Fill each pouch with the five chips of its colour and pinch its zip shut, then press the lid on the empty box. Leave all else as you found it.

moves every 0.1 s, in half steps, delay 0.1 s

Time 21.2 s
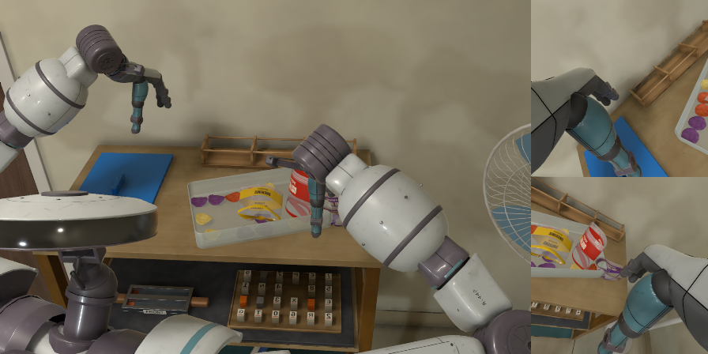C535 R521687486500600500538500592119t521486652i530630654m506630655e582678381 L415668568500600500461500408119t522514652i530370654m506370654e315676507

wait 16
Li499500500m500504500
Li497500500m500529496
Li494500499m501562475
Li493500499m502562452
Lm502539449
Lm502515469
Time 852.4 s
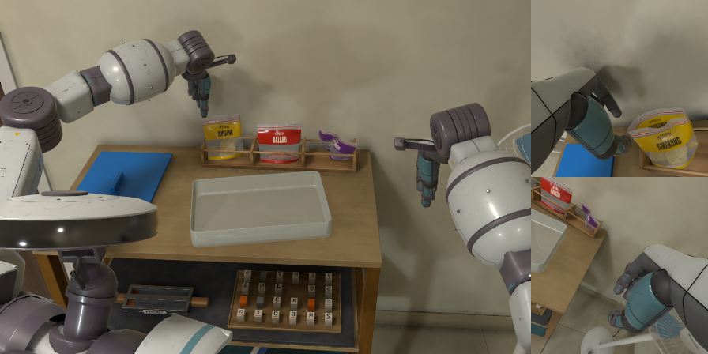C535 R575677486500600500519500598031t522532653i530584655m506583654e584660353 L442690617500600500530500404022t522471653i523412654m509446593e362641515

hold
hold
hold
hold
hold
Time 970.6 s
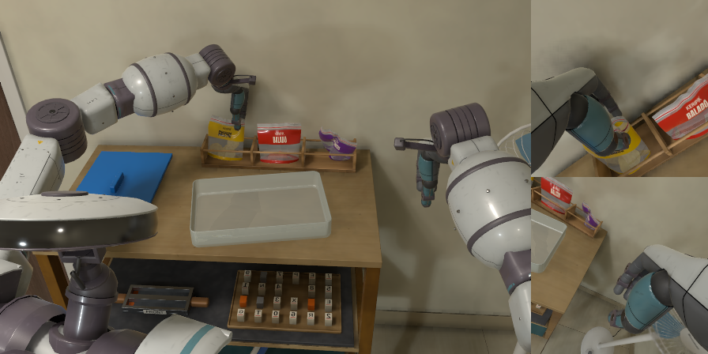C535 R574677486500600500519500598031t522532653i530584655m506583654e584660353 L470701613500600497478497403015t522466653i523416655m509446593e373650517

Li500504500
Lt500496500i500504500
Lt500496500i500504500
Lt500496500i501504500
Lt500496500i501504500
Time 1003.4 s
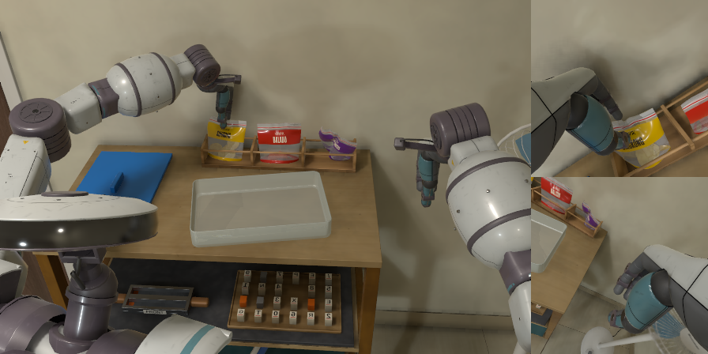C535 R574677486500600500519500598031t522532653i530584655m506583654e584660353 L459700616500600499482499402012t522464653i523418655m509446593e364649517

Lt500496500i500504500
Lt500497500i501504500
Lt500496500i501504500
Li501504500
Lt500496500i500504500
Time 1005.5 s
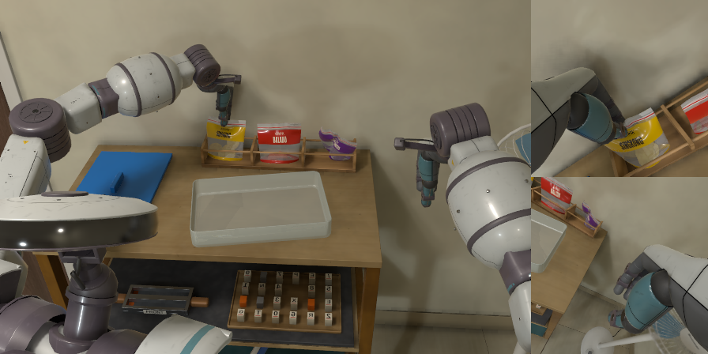C535 R574677486500600500519500598031t522532653i530584655m506583654e584660353 L459700616500600499482499402000t520451654i524431656m509446586e364649517

Li502514496m500500496
Lm500500496
Lm500499497
Lt502484495i502514495
Lm500499499
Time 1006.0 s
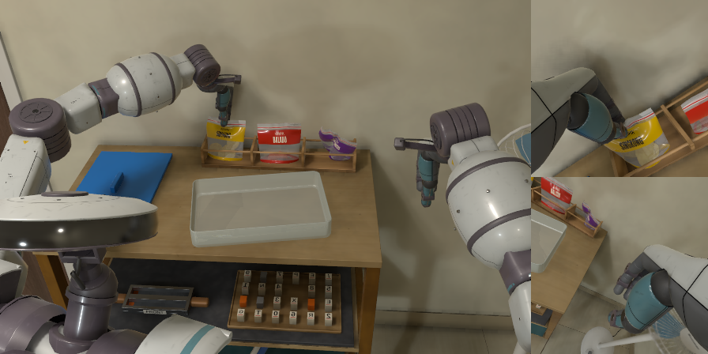C535 R574677486500600500519500598031t522532653i530584655m506583654e584660353 L459700616500600499482499402000t520452655i524432656m509446580e364649517

hold
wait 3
Li502513496
hold
hold
hold
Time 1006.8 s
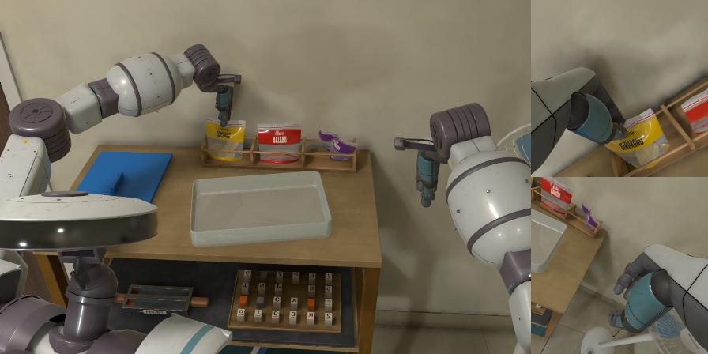C535 R574677486500600500519500598031t522532653i530584655m506583654e584660353 L459700616500600499482499402000t519453655i525433656m509445579e364649517

hold
hold
hold
hold
hold
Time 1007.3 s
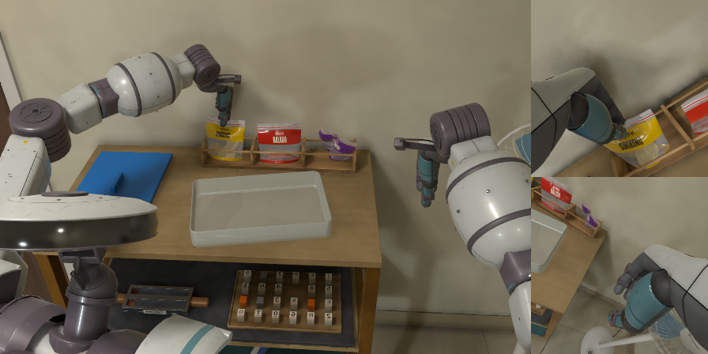C535 R574677486500600500519500598031t522532653i530584655m506583654e584660353 L459700616500600499482499402000t518452654i525433656m509445579e364649517

hold
hold
hold
hold
hold
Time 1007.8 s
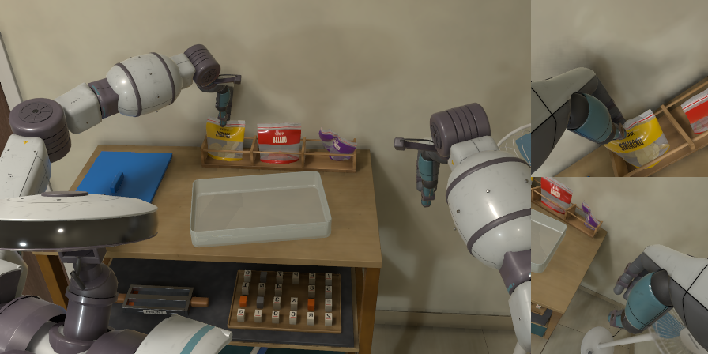C535 R574677486500600500519500598031t522532653i530584655m506583654e584660353 L459700616500600499482499402000t518453654i525434656m509445579e364649517

hold
hold
hold
hold
hold
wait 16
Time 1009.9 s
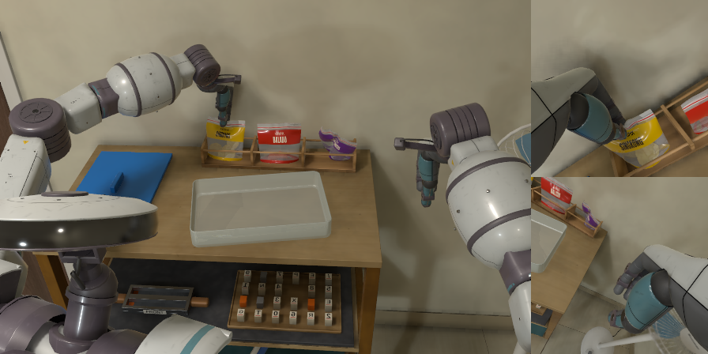C535 R574677486500600500519500598031t522532653i530584655m506583654e584660353 L459700616500600499482499402000t518453655i525434655m509445579e364649517

hold
hold
hold
hold
hold
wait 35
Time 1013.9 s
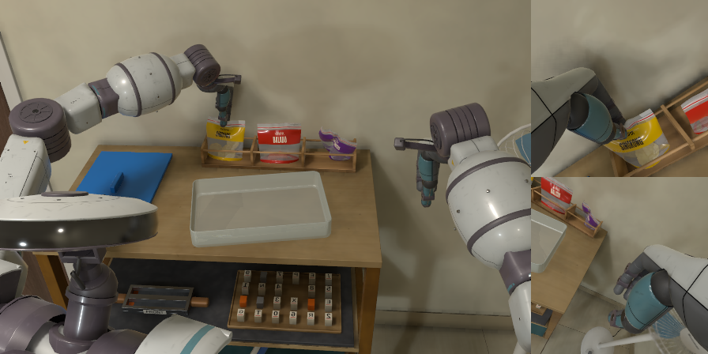C535 R574677486500600500519500598031t522532653i530584655m506583654e584660353 L459700616500600499482499402000t519453655i525434655m509445579e364649517

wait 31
Lt503483495
Lt502490497i501506498m500500503
Lt502502498i499491501m500502508
Lt502511498i499488499m500501509
Lt502511499i498483500m500500508
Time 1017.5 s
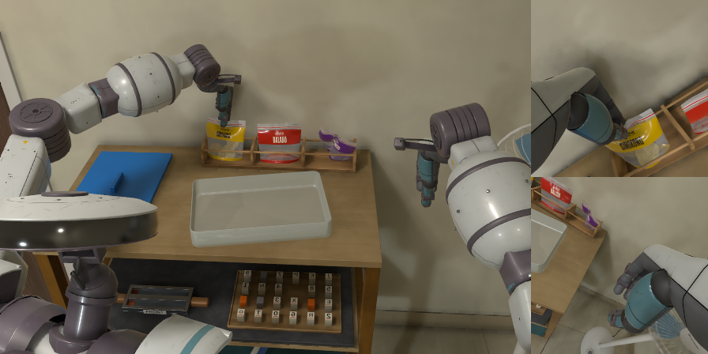C535 R574677486500600500519500598031t522532653i530584655m506583654e584660353 L459700616500600499482499402000t520455655i525434655m509445582e364649517

Li498487499m500499507
Lt500504500i499494499m500501504
Lm500500502
Lm500500501
hold
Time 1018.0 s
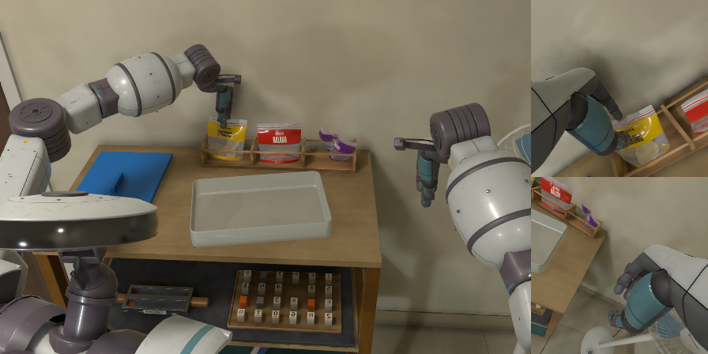C535 R574677486500600500519500598031t522532653i530584655m506583654e584660353 L459700616500600499482499402013t522465653i523418655m509446592e364649517

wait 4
L500496500
L500478500
L496458501
L479454501
L458464502502496499500
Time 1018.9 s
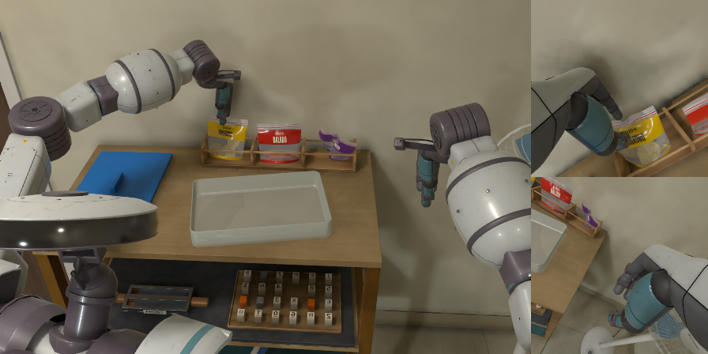C535 R575677486500600500519500598031t522532653i530584655m506583654e584660353 L459696616500600499481499402013t522465653i523418654m509446593e364648517

L436478503502494499500e442482492
L423490504502492499500
L423494504502492499500
L436498503502494500500
L465498502
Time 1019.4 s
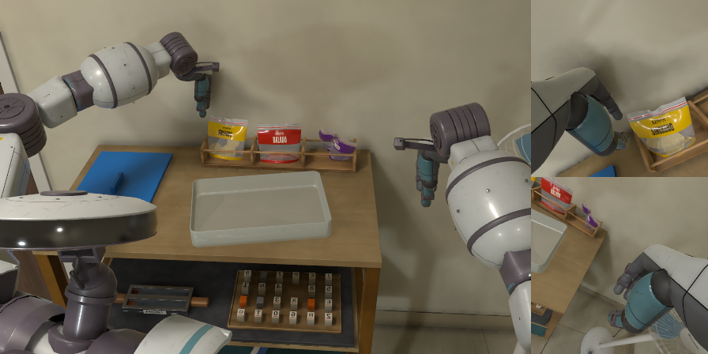C535 R574677486500600500519500598031t522532653i530584655m506583654e584660353 L442690616501600501487501401013t522465653i523418654m509446593e350645515

hold
hold
L502500500
hold
hold
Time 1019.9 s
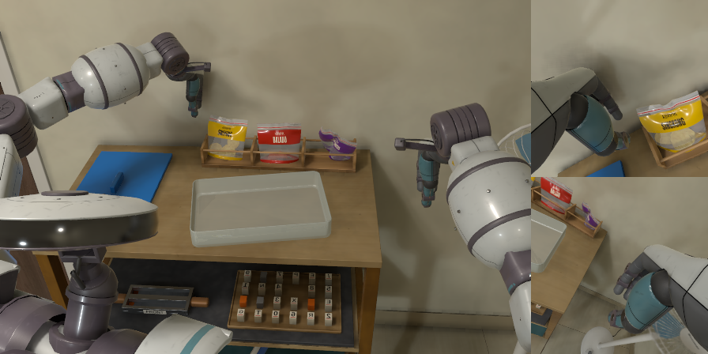C535 R575677486500600500519500598031t522532653i530584655m506583654e584660353 L438690617500600502488502401013t522465653i523418654m509446593e346645514

hold
hold
hold
hold
L482502487500512500500
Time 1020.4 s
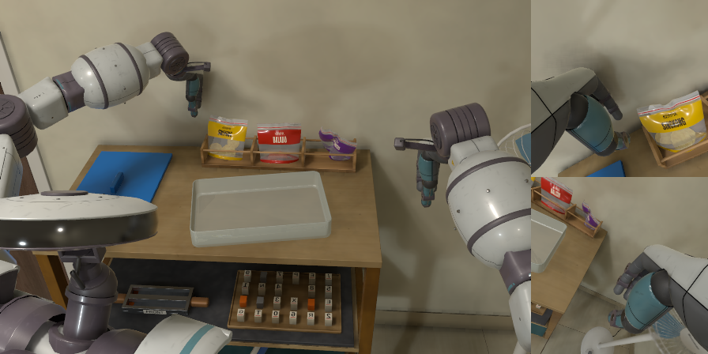C535 R575677486500600500519500598031t522532653i530584655m506583654e584660353 L438690617500600502488502401013t522465653i523418654m509446593e346645514

L464504477500526500500
L449506473500532500500e424508483
L447506471499534498500
L450506469498536500500
L450508469498538500500
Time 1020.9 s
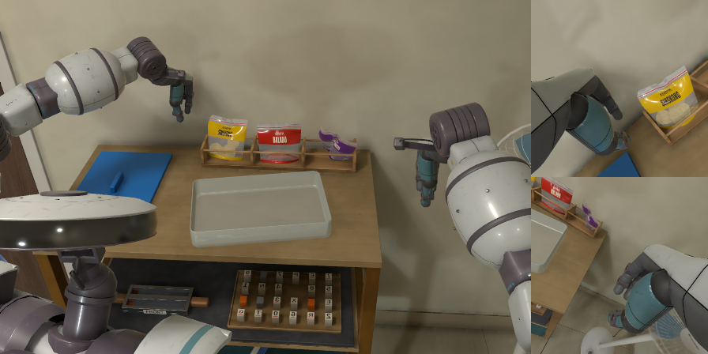C535 R574677486500600500519500598031t522532653i530584655m506583654e584660353 L427691610500600502464502407013t522465653i523418654m509446593e331647511

L450508469498538500500
L448508469498536500500
L450506469498536500500
L452506470498536500500e450516478
L455506473498538500500
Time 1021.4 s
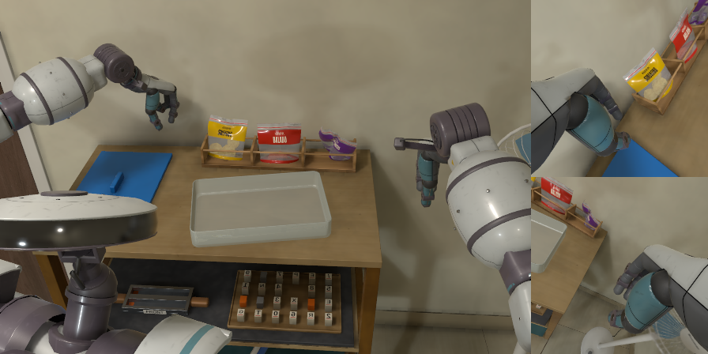C535 R574677486500600500519500598031t522532653i530584655m506583654e584660353 L415693602500600502434502424013t522465653i523418654m509446593e315654506

L461504476498538500500
L463506476498536500500
L463508476498536501500
L459508476498536501500
L455512473496536499500e475514486
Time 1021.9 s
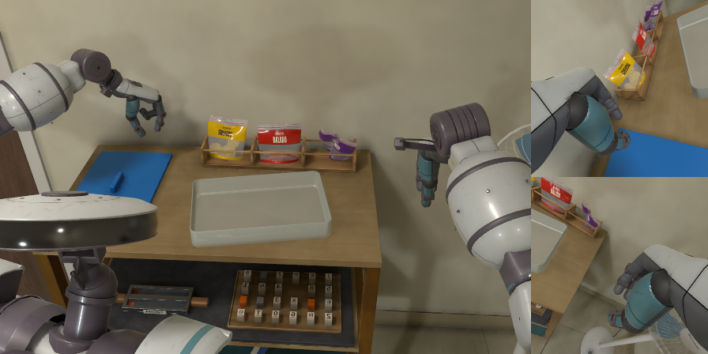C535 R574677486500600500519500598031t522532653i530584655m506583654e584660353 L404695595500600502413501451013t522465653i523418654m509446593e306659502

L446518466496538499500
L437520462498538501500
L434524459498536501500
L436526460498536500500
L439528463498538500500
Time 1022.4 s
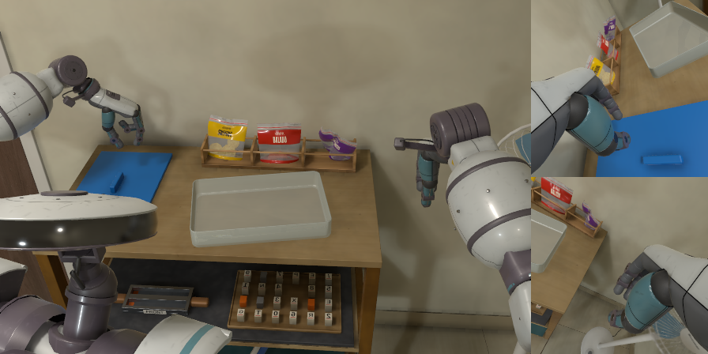C535 R574677486500600500519500598031t522532653i530584655m506583654e584660353 L389700585501600501402501483013t522465653i523418654m509446593e297664497

L446526466498536501500e479508485
L453522472498532501500
L463518476498528501500
L479510487498516501500
hold
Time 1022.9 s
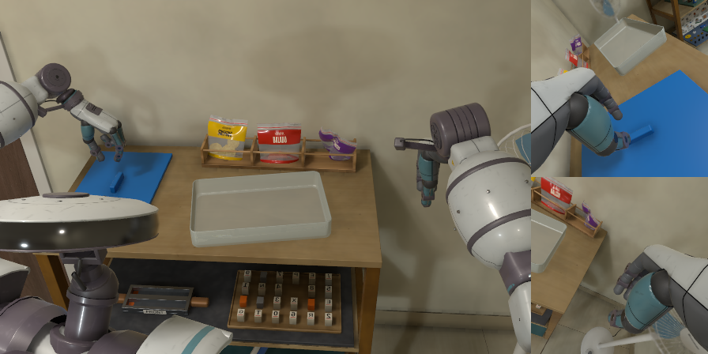C535 R575677486500600500519500598031t522532653i530584655m506583654e584661353 L377706578501600501401500512013t522465653i523418654m509446593e291667492

hold
L500500500
hold
Lt500505501i500493502m499500505
Lt499519503i501482503m499498523
Lt500536501i503466501m497473549
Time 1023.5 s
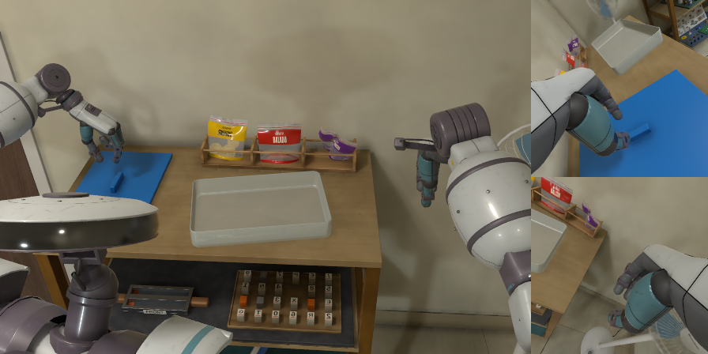C535 R574677486500600500519500598031t522532653i530584655m506583654e584661353 L376706577500600500401500512015t522466653i523416655m509446594e291667492

Lt500538498i504466498m497433553
Lt501528496i506473496m499437534
Lt500516497i504485497m500458510
Lm501480500
hold
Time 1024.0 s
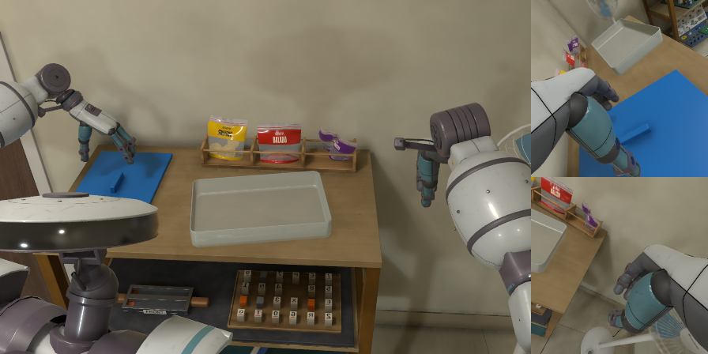C535 R574677486500600500519500598031t522532653i530584655m506583654e584661353 L376706577500600500401500512115t521511652i529372654m506380655e291667492

hold
L500510500t500494502i500502501m500502500
L500520500t500490502i500505502m500506500
L500524500t500488501i500508501m500509500
L500522500t500489500i500510501m500510500
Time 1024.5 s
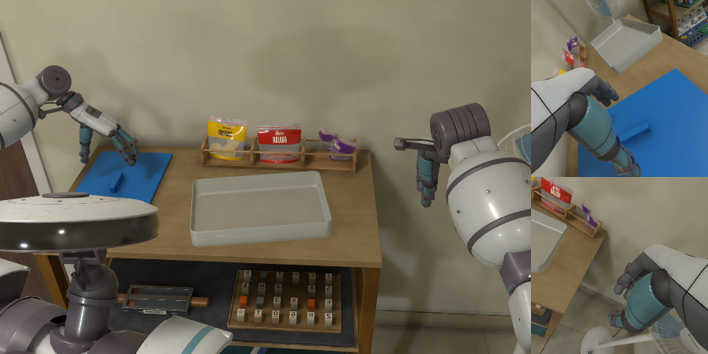C535 R575677486500600500519500598031t522532653i530584655m506583654e584661353 L376708577500600500401500512116t521509653i529372654m506373655e291668492

L500520500t500491499i501507499m500511500
L500522500t500491500i501504498m500511500
L500522500t500490500i500504499m500511500
L500522500t500489500i500507500m500511500
L500522500t500489500i500510500m500511500
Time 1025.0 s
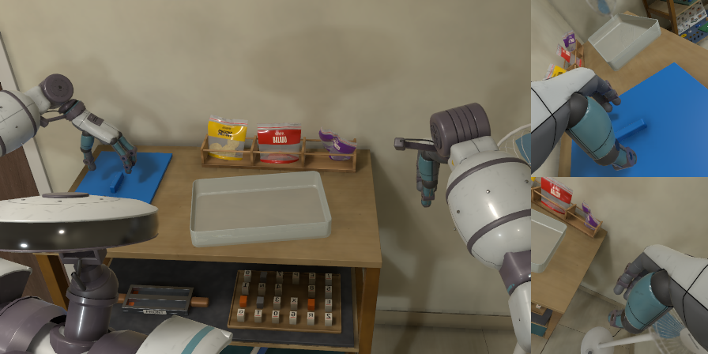C535 R574677486500600500519500598031t522532653i530584655m506583654e584661353 L376715577500600500401500512081t521490653i530386655m506392655e290671492

L500522498t500490500i500511500m500511500e500500500
L500522500t500491500i500510500m500511500
L500520500t500492500i500510500m499505500
L500526498t500499500i500511500m499505500
L500522500t500499500i500505500m500504500
